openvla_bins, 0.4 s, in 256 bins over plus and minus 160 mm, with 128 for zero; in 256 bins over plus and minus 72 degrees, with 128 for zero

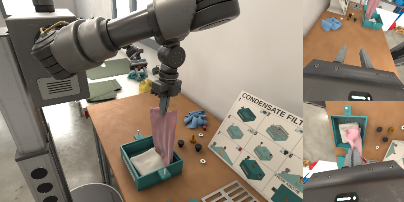R 44 39 726, -11 91 39, 73 -19 65, 3. L -53 -156 1205, 35 82 -46, -92 19 -35, 40. Base. Camera 1454, 0 -88 -48

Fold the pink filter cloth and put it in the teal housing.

121 123 121 126 132 133 7 128 128 128 128 128 128 92 128 128 128
